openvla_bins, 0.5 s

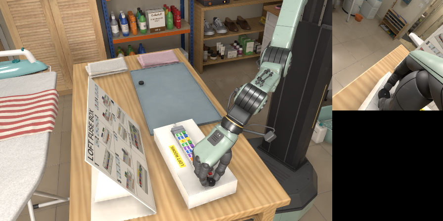R 133 202 826, 2 82 57, -87 29 -39, 7, tips 19 38 148, 21 76 150, 8 53 85, -13 48 76. Base. Camera 735, -5 -81 -59

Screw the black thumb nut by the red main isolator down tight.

128 128 128 129 199 177 0 130 129 127 128 128 128 128 128 123 128 129 125 128 128 128
